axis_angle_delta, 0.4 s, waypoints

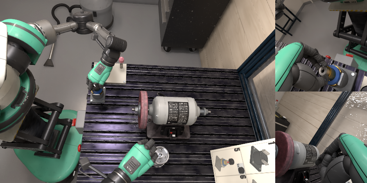R 621 -83 231, 32 62 -71, 42 58 70, 0, tips 21 44 80, 17 48 125, 6 44 75, -10 40 66, -22 39 60. L 369 158 110, -4 -2 -100, 48 87 -4, 16, tips 15 -32 124, 23 -63 125, 6 -63 125, -10 -43 56, -22 -42 51. Base. Camera 570 -249 893, -2 47 -88, 98 19 8

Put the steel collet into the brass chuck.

right position: 0.1 0.0 0.0; thumb: 0.0 0.0 0.0; index: 0.0 0.0 0.0; middle: 0.0 0.0 0.0; ring: 0.0 0.0 0.0; little: 0.0 0.0 0.0
left position: 0.0 0.0 0.0; rotation: 0.99 -0.11 -0.01 0.1; gripper: 1.5; thumb: 0.0 0.1 0.0; index: 0.0 -0.1 0.0; middle: 0.0 -0.1 0.0; ring: 0.1 0.1 0.0; little: 0.1 0.1 0.1
base: 0.0 0.0 0.0
